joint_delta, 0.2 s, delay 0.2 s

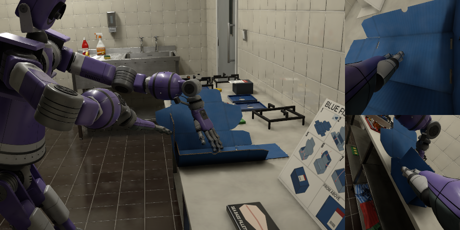R joints 88 61 -99 132 30 -45 51, 396 -101 948, 12 6 -99, 75 65 13, 29, tips 55 104 75, 27 143 97, 5 153 102, -18 146 95. L joints 80 9 -54 42 56 -73 -23, 603 88 888, -24 26 -94, -64 68 35, 29, tips 56 -104 74, 27 -143 96, 4 -153 102, -18 -145 97. Torso joints 493. Base. Camera 413 -1324 1420, 7 96 -28, 100 -8 -4

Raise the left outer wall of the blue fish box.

R528555449533540539335501t500500500i500500501m500500499r499500501 L513476489443497483487485t500500500i500499500m500519517r500501500
